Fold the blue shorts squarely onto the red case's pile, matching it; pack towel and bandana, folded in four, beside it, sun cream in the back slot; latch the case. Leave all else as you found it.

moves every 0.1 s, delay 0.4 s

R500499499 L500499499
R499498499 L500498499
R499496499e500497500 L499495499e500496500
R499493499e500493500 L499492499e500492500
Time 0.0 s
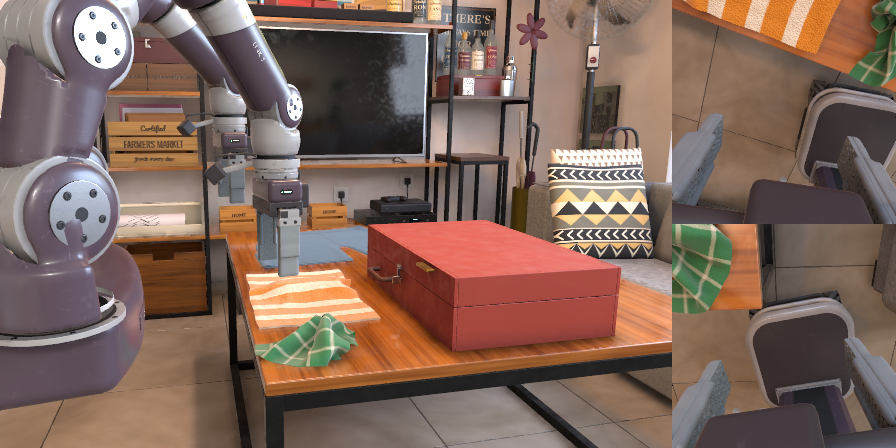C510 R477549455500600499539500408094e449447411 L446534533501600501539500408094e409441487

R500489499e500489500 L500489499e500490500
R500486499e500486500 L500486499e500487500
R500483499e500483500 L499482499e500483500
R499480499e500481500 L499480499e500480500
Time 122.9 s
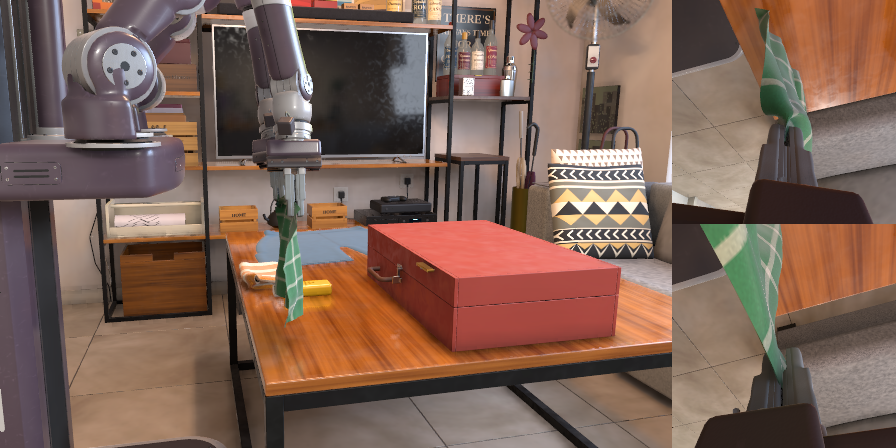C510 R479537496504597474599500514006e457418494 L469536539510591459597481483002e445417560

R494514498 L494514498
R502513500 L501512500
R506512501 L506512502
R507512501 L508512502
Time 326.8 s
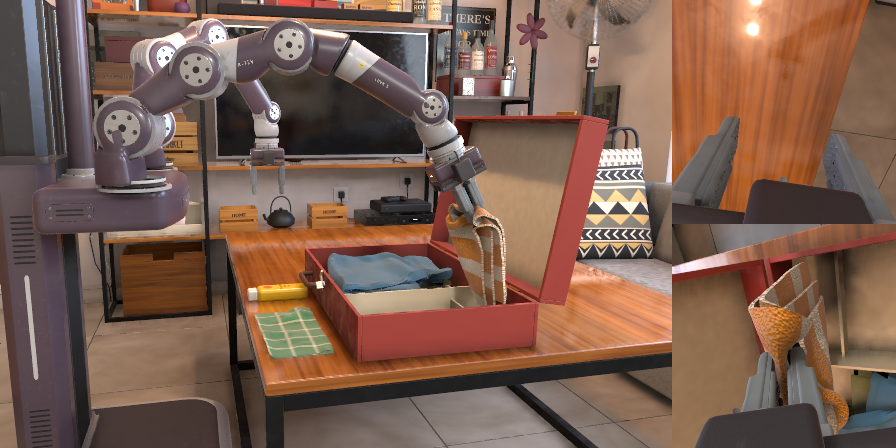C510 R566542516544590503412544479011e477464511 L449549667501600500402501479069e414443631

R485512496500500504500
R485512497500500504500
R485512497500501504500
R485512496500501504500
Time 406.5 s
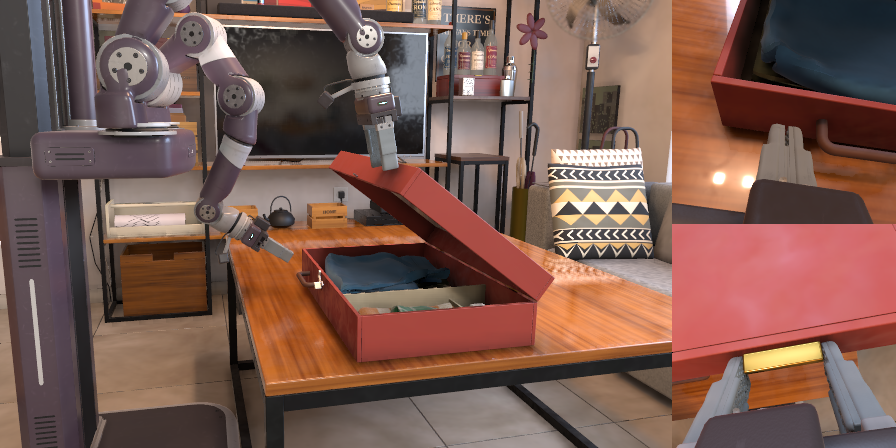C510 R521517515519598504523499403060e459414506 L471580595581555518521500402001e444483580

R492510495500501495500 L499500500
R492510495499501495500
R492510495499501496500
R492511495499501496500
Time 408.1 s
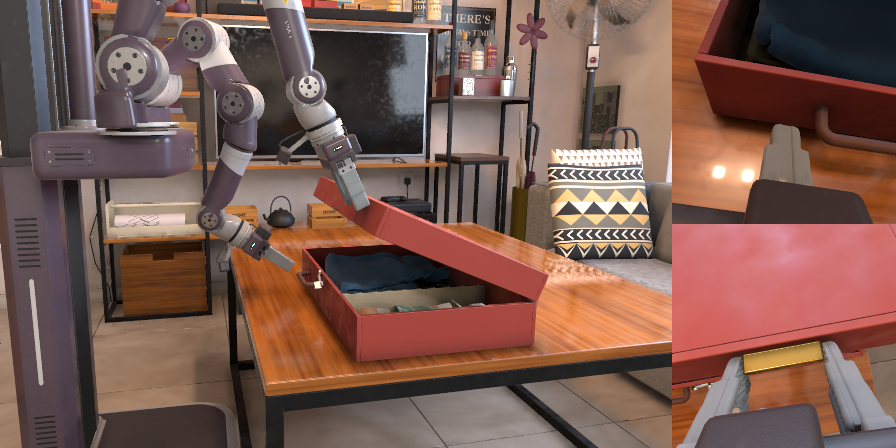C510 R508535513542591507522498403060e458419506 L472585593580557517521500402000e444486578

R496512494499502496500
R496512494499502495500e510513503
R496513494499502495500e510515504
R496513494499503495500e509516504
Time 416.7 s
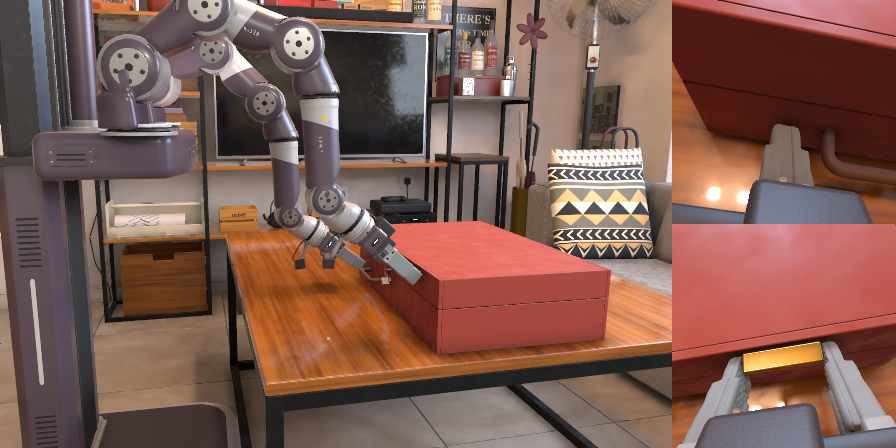C510 R535570519572567516522500402060e480463509 L516587605579559517521500402000e456485594

R504500501 L504499502
R506500501 L505499501
R508500502 L505499501
R510500503 L506499502
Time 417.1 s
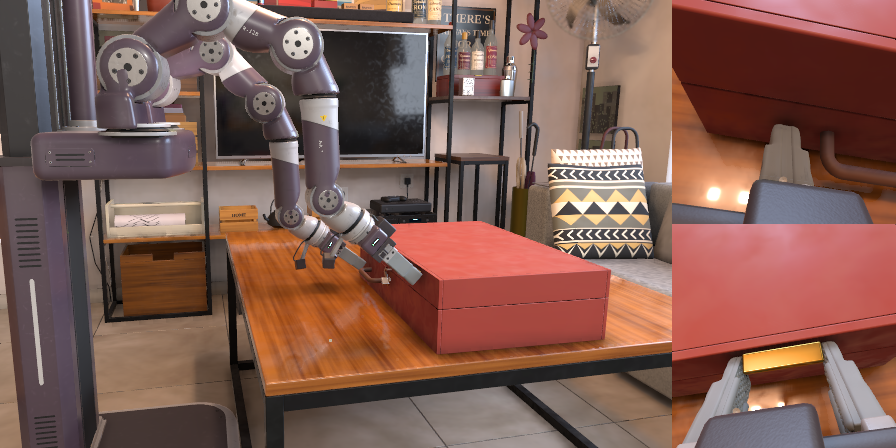C510 R535570519572567516522500402060e480463509 L517587605579559517521500402000e456486594

R511500503 L507499502
hold
hold
hold
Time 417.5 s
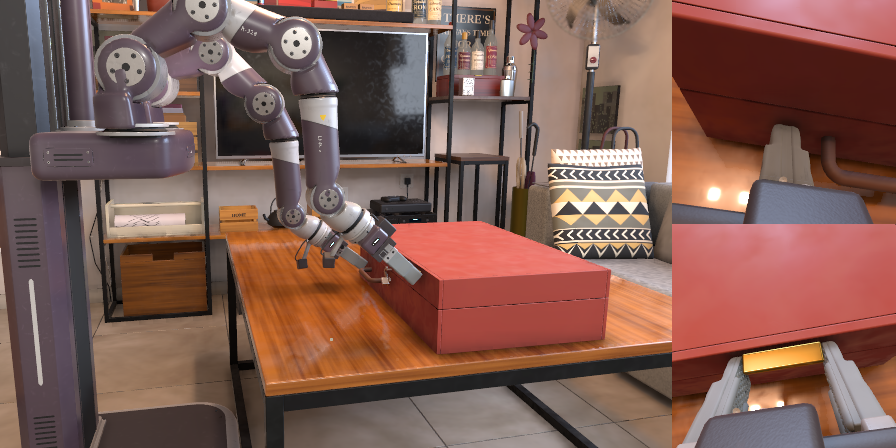C510 R535570519572568515522499402060e480463509 L518587605579559517521500402000e456486594

R507499504 L505498501
R509499504 L506499502
R511499505 L508499503
R512499505 L508499503
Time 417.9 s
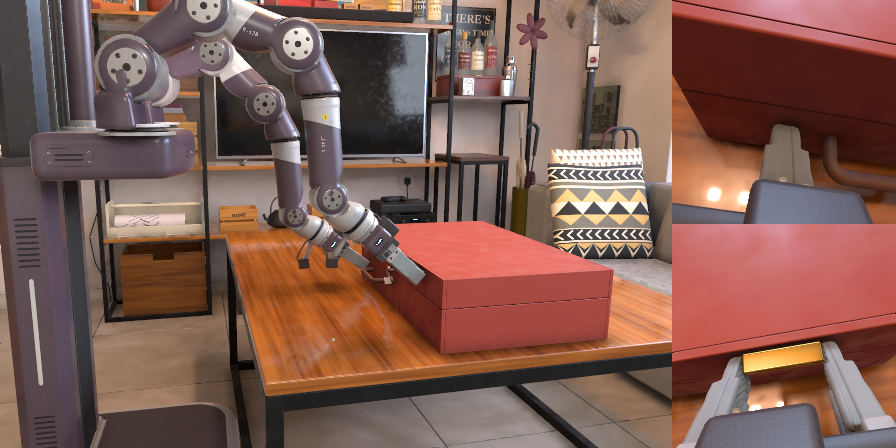C510 R537570519572568516522500402060e480464509 L519587605579559517521500402000e457486595

R511499505 L507499502
R510499505 L506499502
R511499505 L507498502
R511499506 L507498502
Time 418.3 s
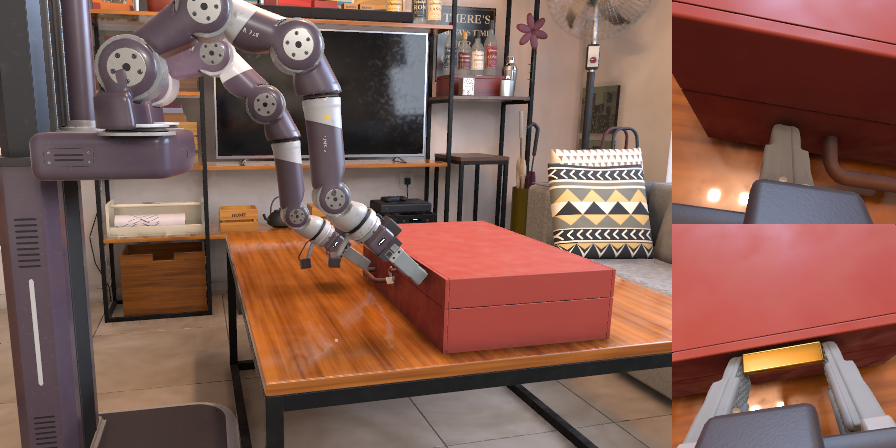C510 R538570520571568516522500403060e481464509 L520587606579559517521500402000e457486595

R511499506 L507500502
R511499506 L507499502
R511499505 L506499503
R509499505 L505500502
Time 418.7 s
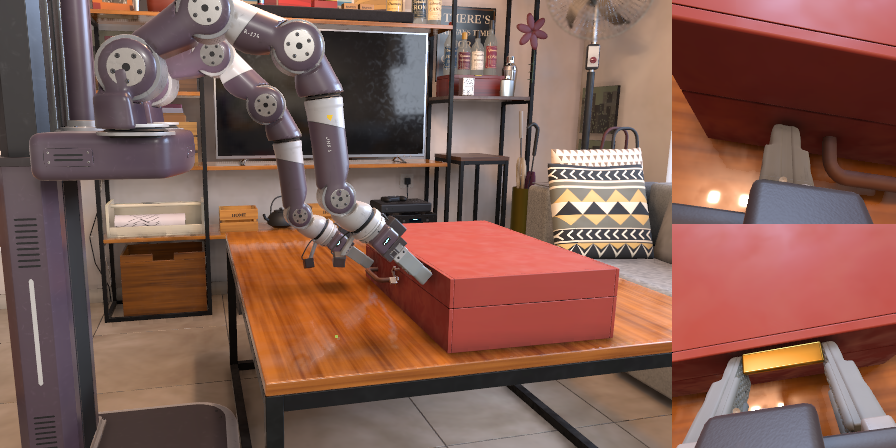C510 R540570521571568516523500403060e481464509 L522587606579559518521500402000e457487595

R507499504
L503498501
hold
hold
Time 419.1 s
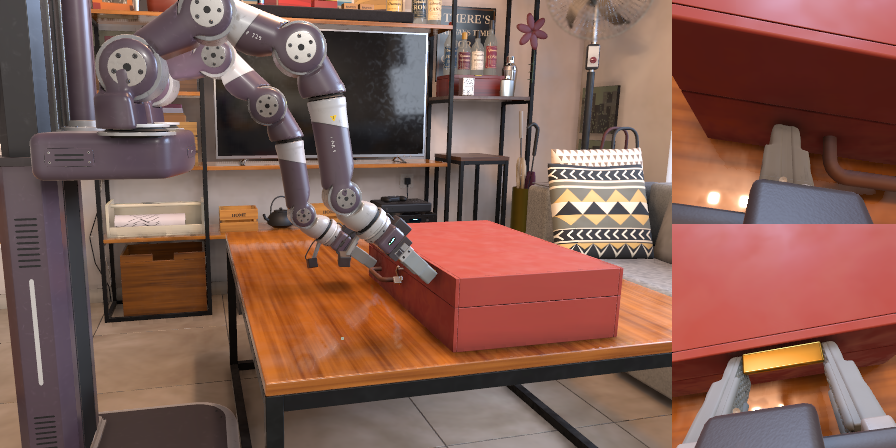C510 R543570521571568517523500403060e482465510 L524587607579559518521500402000e458487596

R505499503 L501499500
R504499502 L499499500
R502499501 L497500499
R501499501500500500508 L495500499
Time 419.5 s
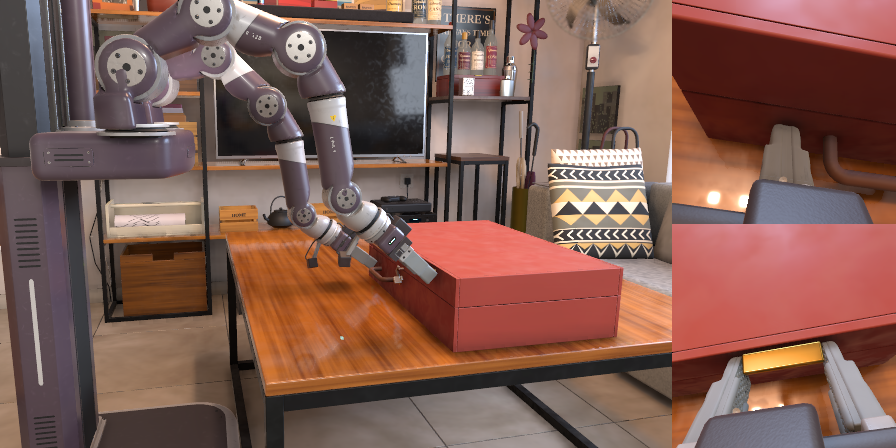C510 R543570521571568517523500403060e482465510 L524587607579559517521501402000e458487596

hold
R501499501500500500510 L498499500
hold
L499499500
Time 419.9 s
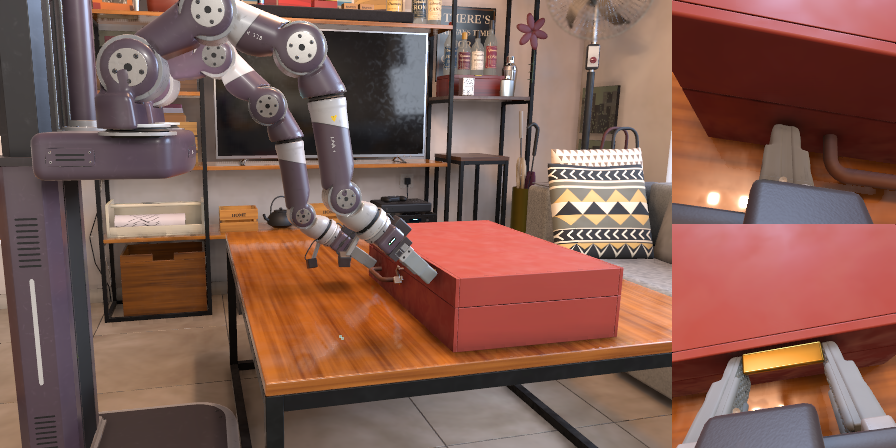C510 R543570521571568517523500403060e482465509 L524587607579559518521500402000e458487596

hold
R501500501500500500510
hold
R500498501 L498499500500500500510
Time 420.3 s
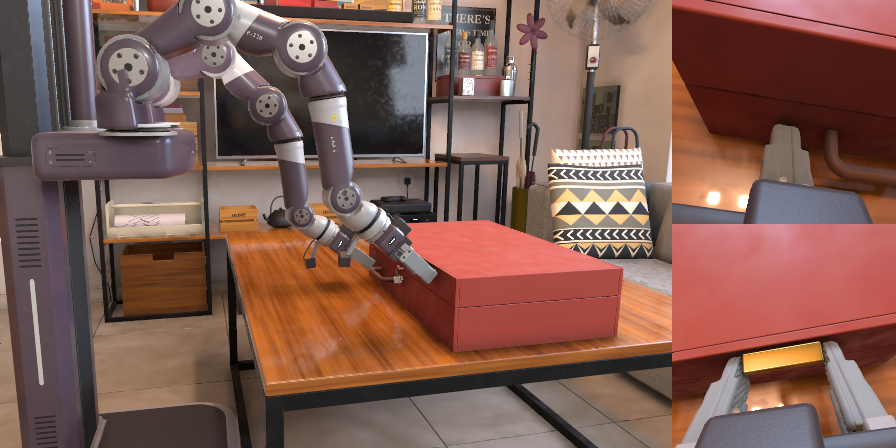C510 R543570521571568517523500403070e482464509 L523587607579559517521500402000e457487596

R496494500 L492497498500500500508
R491490498 L486495497500500499510
R487489497 L483495496
R488488498 L483495496500500500507
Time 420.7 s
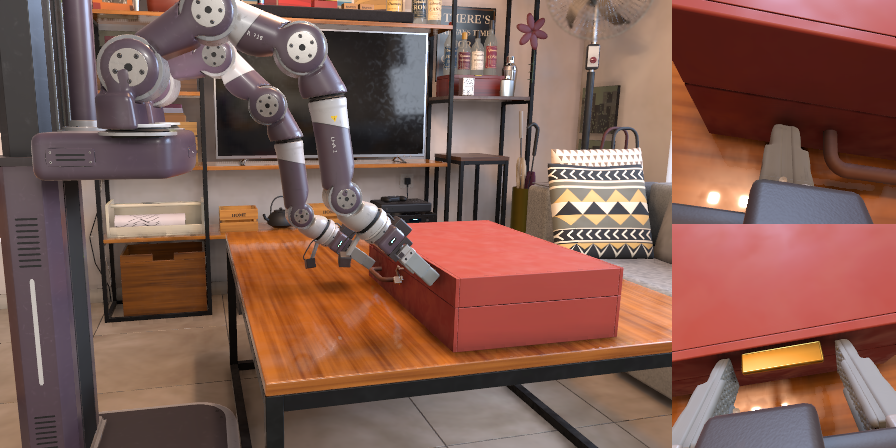C510 R543570521571568517523500403080e482465509 L523587607579559517521500402000e457487596

R489489498 L483495496
R489489497 L483496497500500500506
R489489497 L483495497
R489490498 L484495496
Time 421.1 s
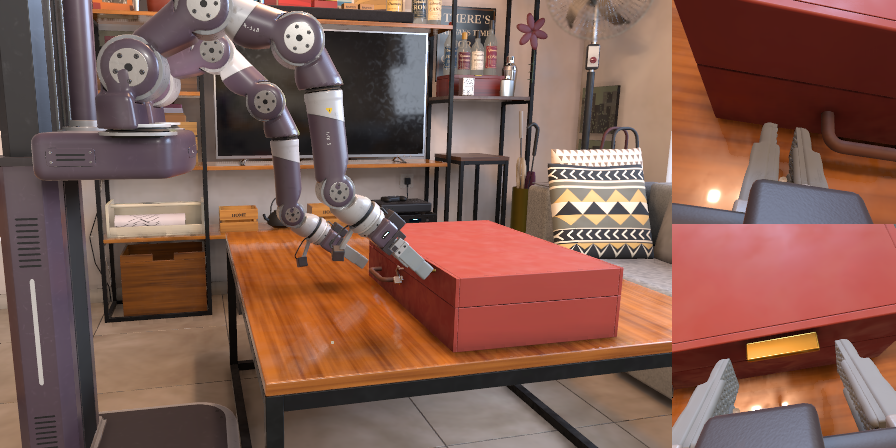C510 R539566521571568517523500403080e480461509 L517585606579558517521500402020e456485595

R493493498 L490497498
hold
L499500500
hold
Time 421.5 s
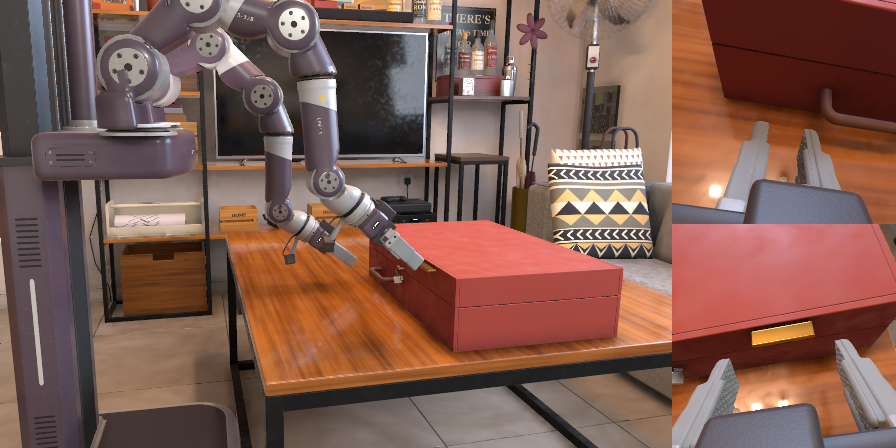C510 R534562519571568517523500403080e478455508 L509583604579559517521500402026e455482594

hold
hold
hold
hold
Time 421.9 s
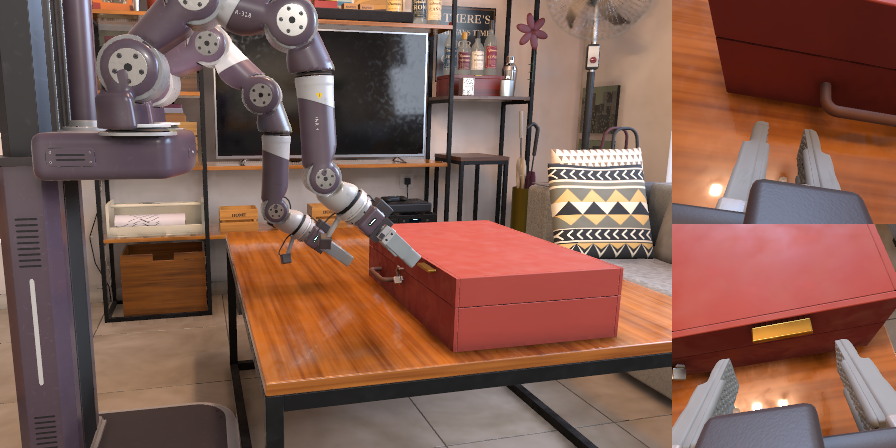C510 R533561519571568517523500403080e478454508 L508583604579559517521500402026e454481594

hold
R491493493 L499498488494500497500
R482488486500501501500 L499497476489499494500
R479486482500501502500 L499496471487499493500
R480486482 L499496471487499494500
R481486483500500502500 L499496472487500494500
R480486483499501502500 L499496472487500493500
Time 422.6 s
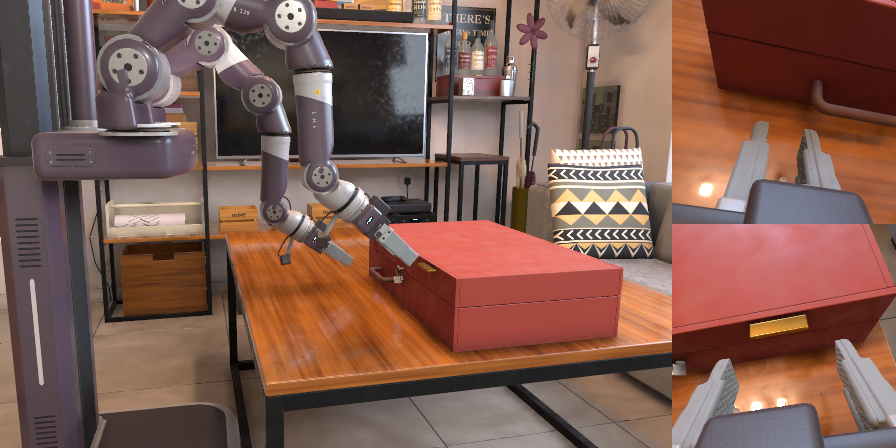C510 R531559517571568516523500403080e477452507 L508583600581557514521494403026e454481593

R480486482499501502500 L499497472487500493500
R481486483 L499497472487499494500
R485489487500500501500 L503498476488499495500
R489493491 L507501480490499495500
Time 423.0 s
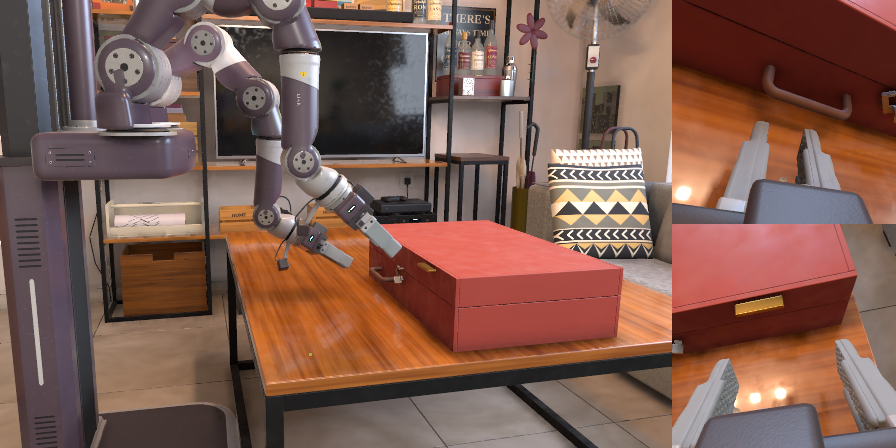C510 R522553509569570516522500402080e473445501 L507581588586551505521473406026e453483586

R491494493500500501500 L508502482491499496500
R491494493 L508502481491500496500
R491494492499500501500 L508502481491500496500
R491494492 L509501481492499496500
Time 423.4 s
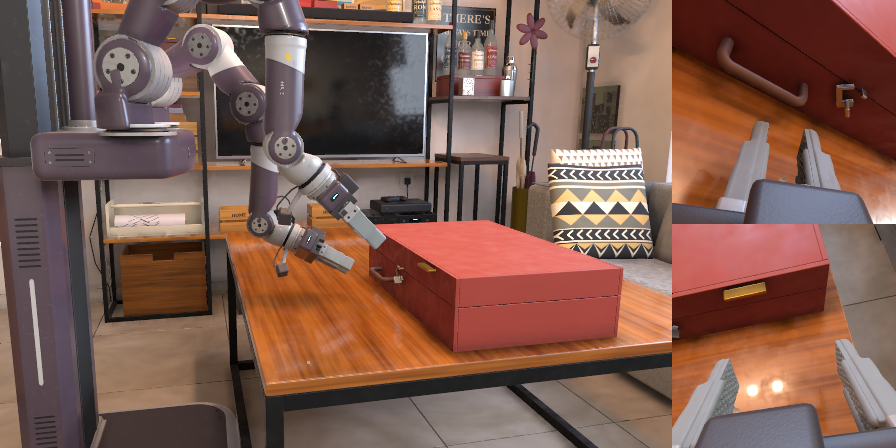C510 R515548503568572515521500402080e469438496 L508581576590544497520454414026e451486580

R492493493 L509501482492499497500
R492493493500500501500 L508501482491499497500
R491494493 L508502482491499497500
R491494493 L508501482491499496500
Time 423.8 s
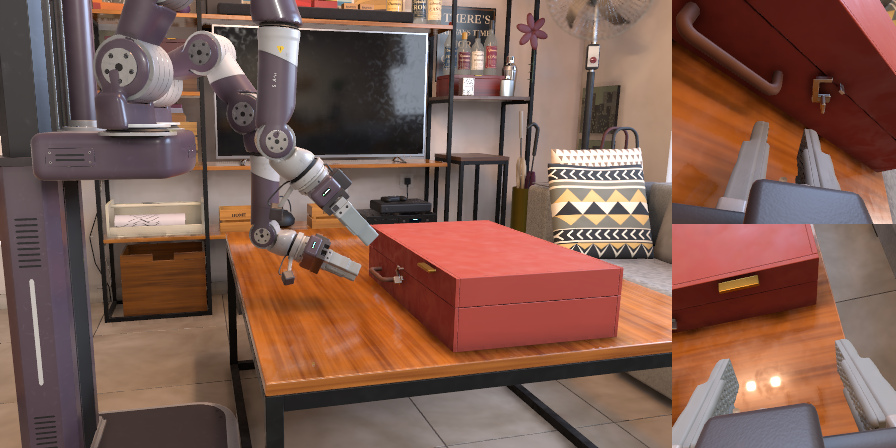C510 R511546500567573515521500402080e467435493 L513582567592538493518441421026e450492575

R491494493 L508501482491499496500
R492494493500500501500 L507501483492499497500
R495496496 L504501490495500498500
hold
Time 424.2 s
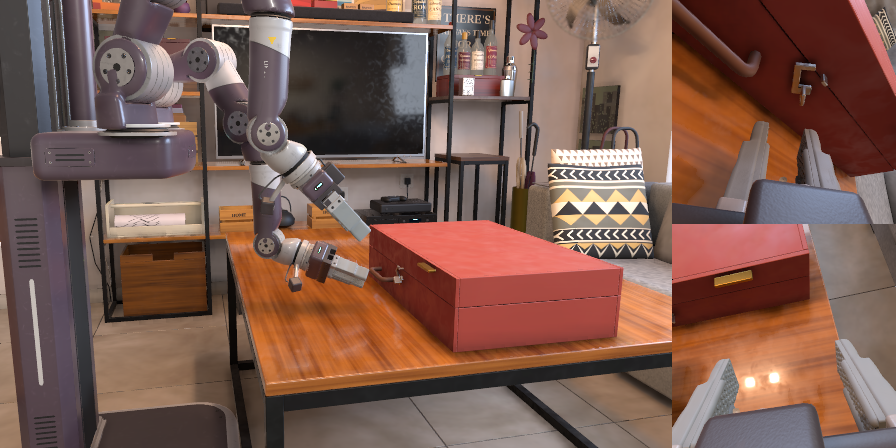C510 R507543496566573515521500402080e464432490 L517583559594532490516431430026e449497570

L499499500
hold
hold
hold
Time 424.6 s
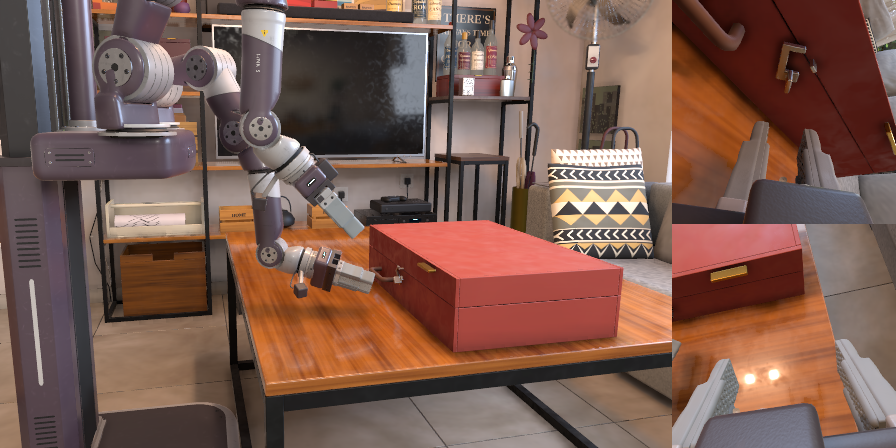C510 R505542494565574515521501402080e462430487 L519584553596527488514424437026e447502567

L504499503
L510499505
L512499505
L511498505500500500497
L510498505
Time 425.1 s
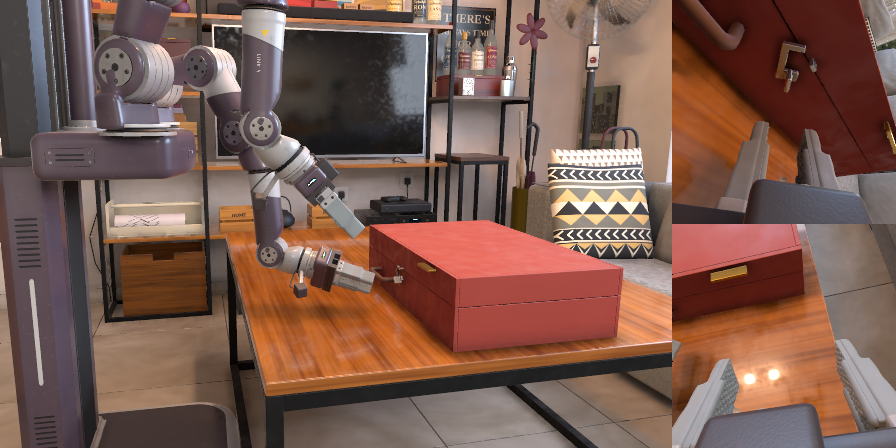C510 R505542494565574515521501402080e462430487 L519584553595527488514424437026e447502567

L510499505
L509499503
L508499502
L507499502
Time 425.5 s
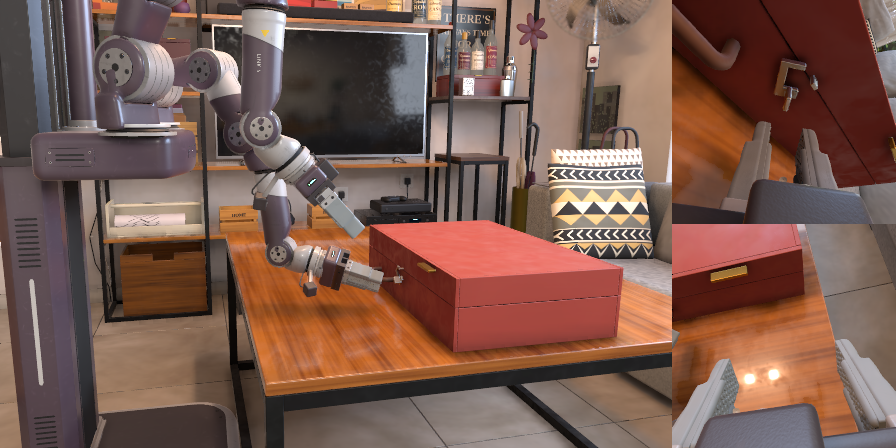C510 R505542494565574515521501402080e462430487 L525584555595527488514424437023e449503569

L506499503
L506499502
L506498502
L503498501
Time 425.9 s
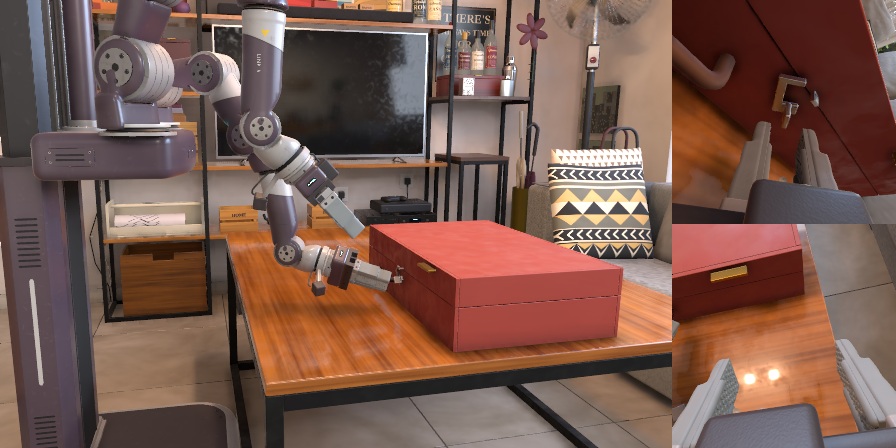C510 R505542494565574515521501402080e462430487 L529584556595527488514424437023e451504571

hold
hold
hold
L501499501500500500497
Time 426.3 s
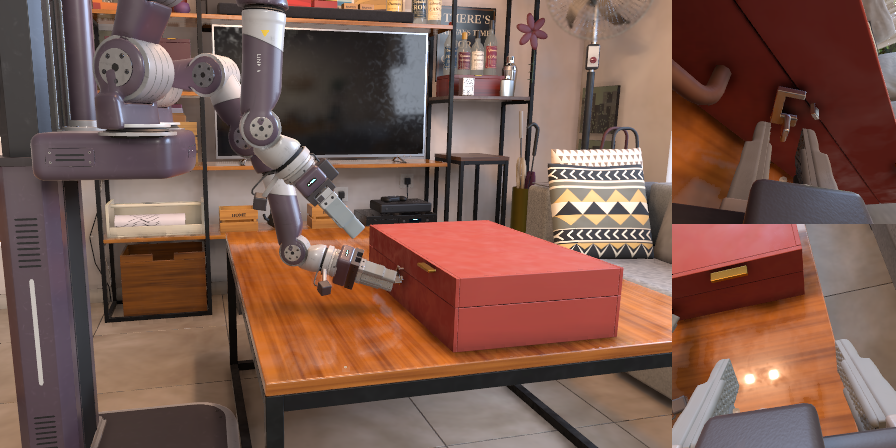C510 R505542494565574515521501402080e462430487 L532584557595527488514424437023e451504572

L503499502
L504499502
L503499502
L502499502
hold
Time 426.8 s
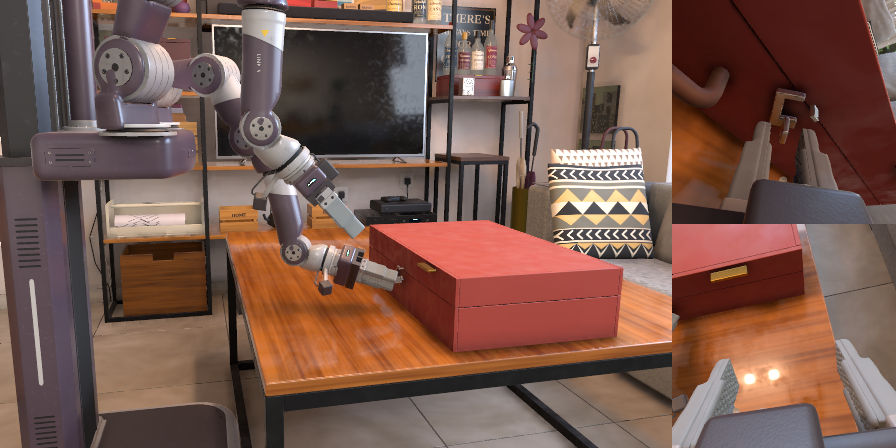C510 R505542494565574515521501402080e462430487 L533584557595527488514424437020e452504572

hold
L499498500499500500493
hold
hold
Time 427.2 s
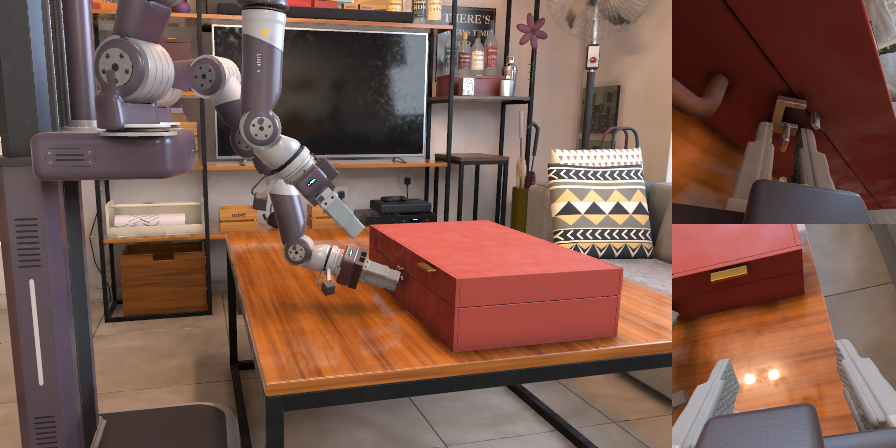C510 R505542494565574515521501402080e462430487 L534584558595527488514424437019e452505573

hold
L500500501500500499495
hold
L499499501500500500500
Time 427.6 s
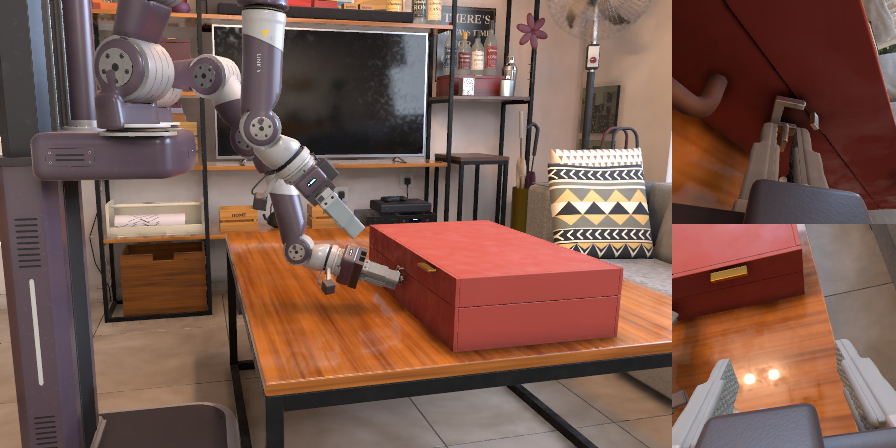C510 R505542494565574515521501402080e462430487 L534583558595527488514423437013e452505573

hold
L499499500500500500494
hold
hold
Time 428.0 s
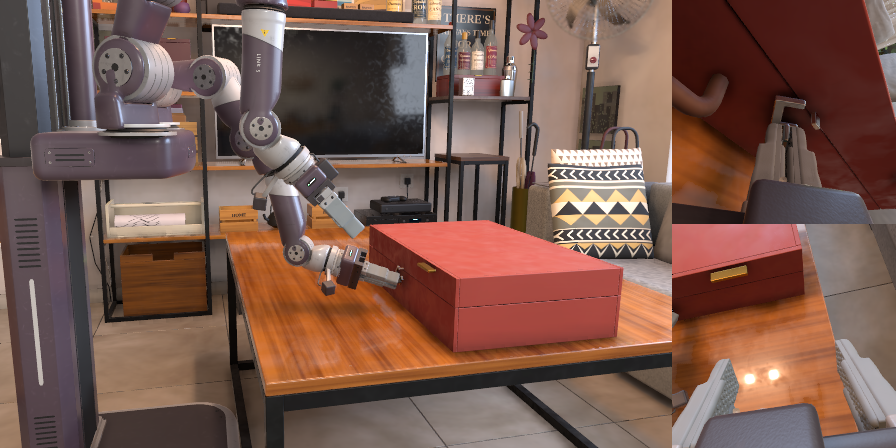C510 R505542494565574515521501402080e462430487 L534584558596527488514423437006e452505573

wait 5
L499499501506500501500
L499499501512500503500
L499499501514500503500
L499499501514500503500
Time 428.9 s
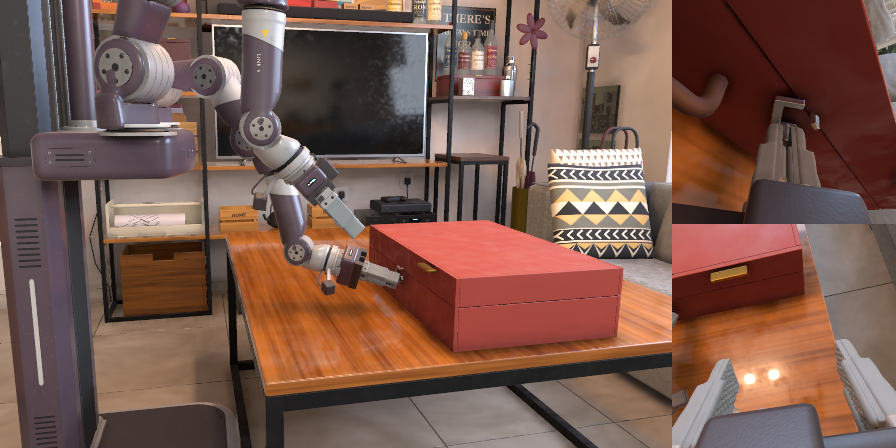C510 R505542494565574515521501402080e462430487 L534584558595527488514423437005e452505573

L499499501515500503500
L499499501516500503500
L499499501515500504500
L499499501515500503500
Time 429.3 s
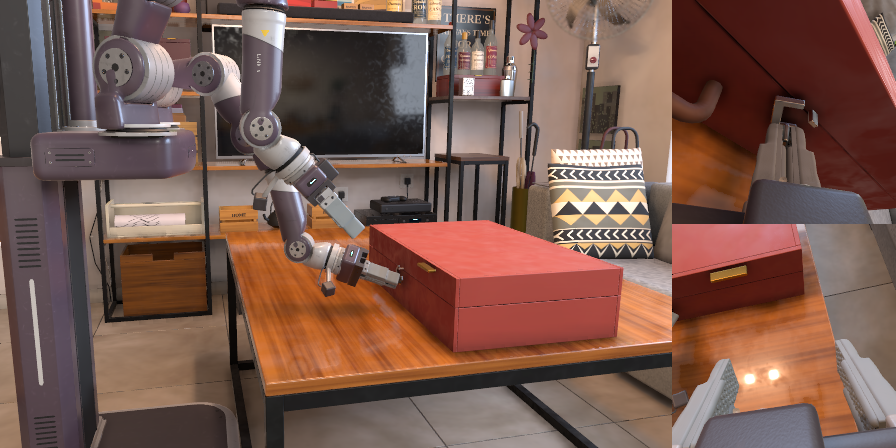C510 R505542494565574515521501402080e462430487 L534584558595532492516434427005e453502571

L499499501515501503500
L499499501515501503500
L499499501514500503500
L500499500513500503500
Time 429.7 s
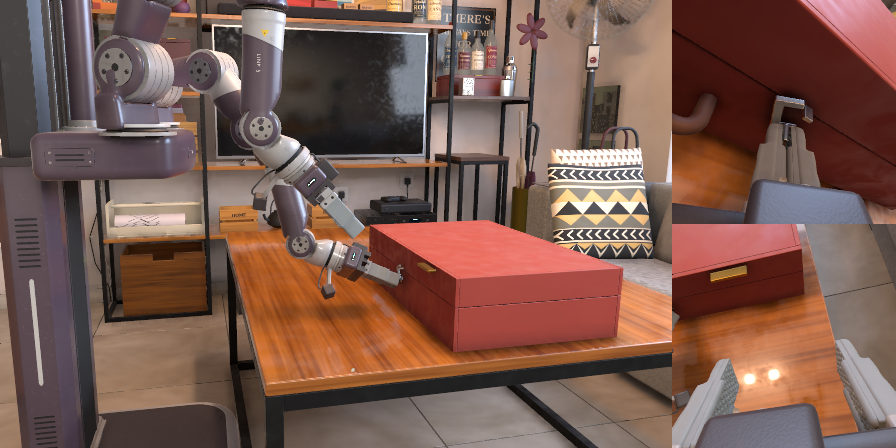C510 R505542494565574515521501402080e462430487 L534584558593538501519454413005e453499568

L500499500512501503500
L500499500510501502500
L500499500506501501500
hold
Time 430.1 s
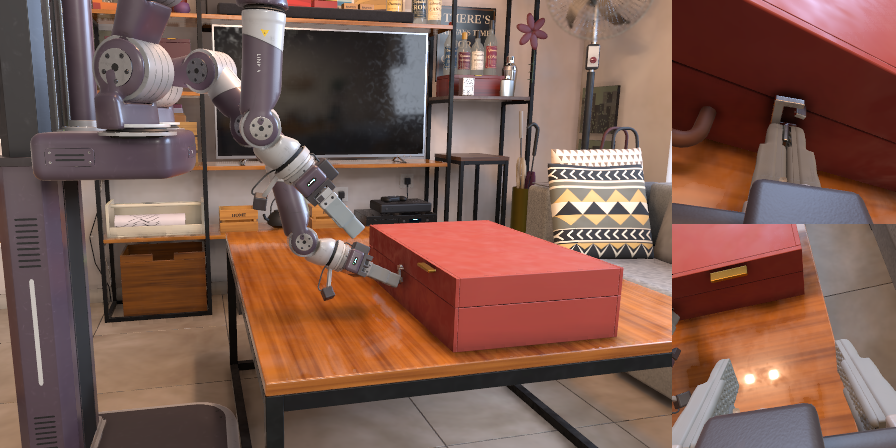C510 R505542494565574515521501402080e462430487 L534584558591541510521476405005e454498564

hold
L500499500503500500500
L500499500506500501500
L500499500506501501500
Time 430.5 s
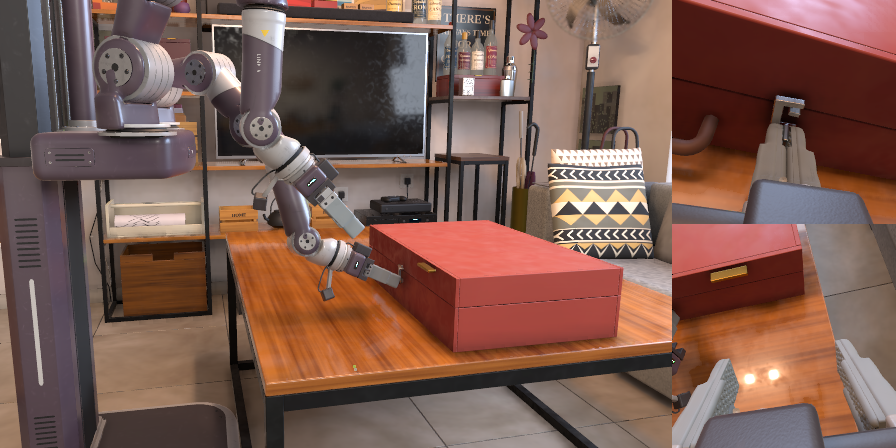C510 R505542494565574515521501402080e462430487 L534584558589542516522491403005e454498562

L500499500506501501500
hold
hold
hold
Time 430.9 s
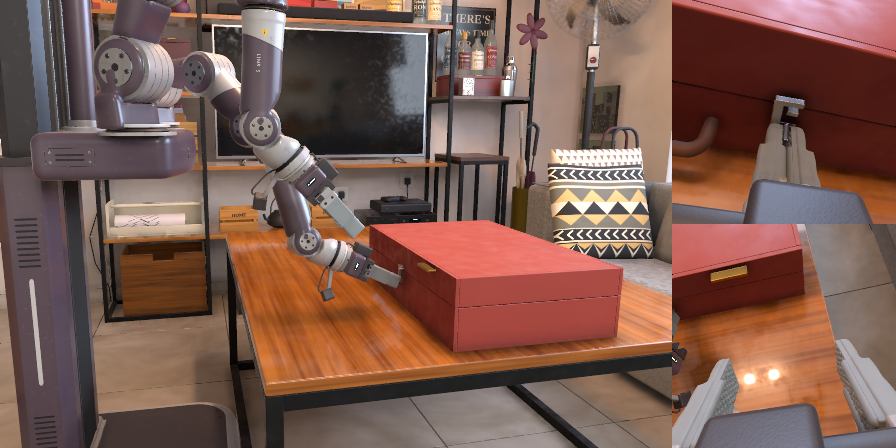C510 R505542494565574515521501402080e462430487 L534584558589542519522496403005e454498561

L500499500501501500510
L500499500501501500515
hold
L500498501500501500510
hold
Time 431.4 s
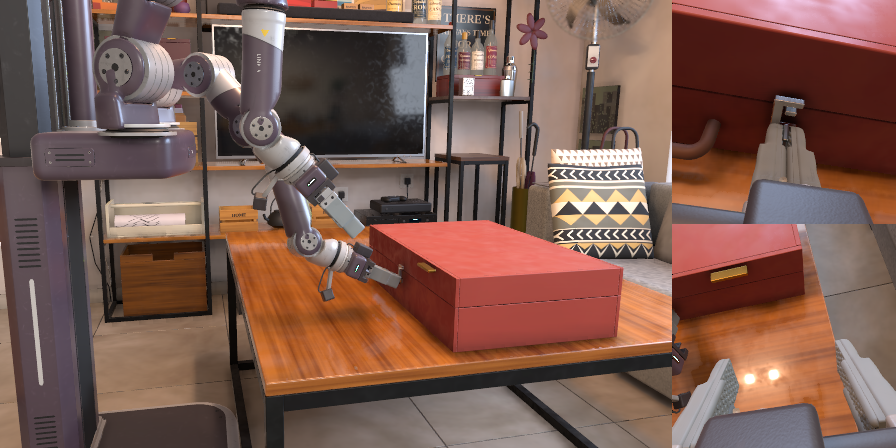C510 R505542494565574515521501402080e462430487 L534584558588542520522500403005e454498560

L498499501
L492499499
L485499497
L483499497499500499500
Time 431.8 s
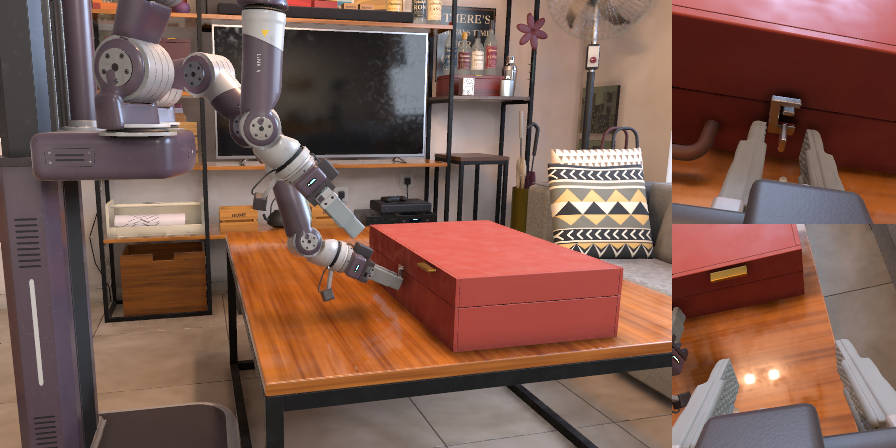C510 R505542494565574515521501402080e462430487 L534584558588542520521501402030e454498560

L483499497
L483499497
L483499496
L484499496
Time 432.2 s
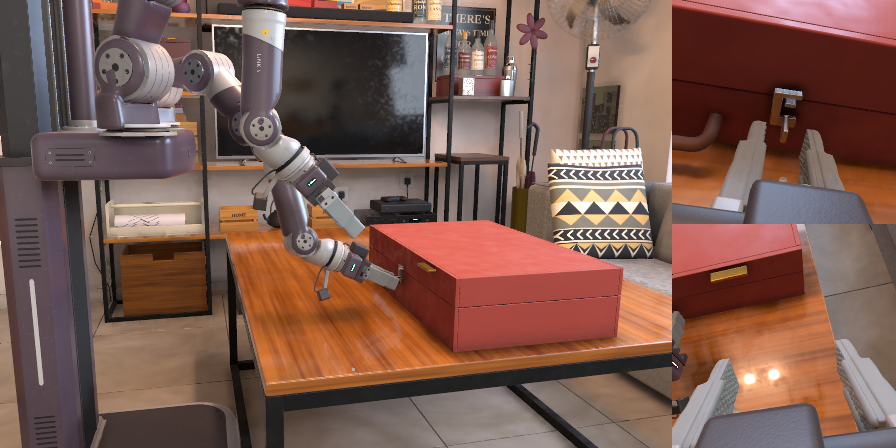C510 R505542494565574515521501402080e462430487 L531584558588543519521501402030e453497559

L484500497
L490499499
hold
hold
